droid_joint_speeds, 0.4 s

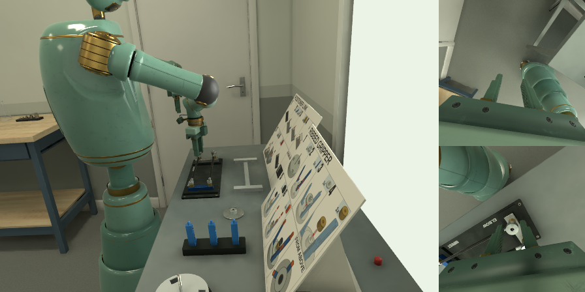R joints 69 3 -106 91 -141 88 104, 324 41 61, 0 0 -100, 58 81 0, 34. L joints 54 90 -74 123 101 -84 59, 301 422 172, 0 0 -100, 0 -100 0, 40. Torso joints 464. Base. Camera 126 -1168 508, 22 92 -33, 96 -26 -8

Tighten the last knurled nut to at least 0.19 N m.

[0.26, -0.08, -0.30, 0.01, 0.36, -0.37, -1.72, 0.69, 0.00, 0.00, 0.00, 0.00, 0.00, 0.00, 0.00, 0.63, 0.000, 0.000, 0.000, 0.000]
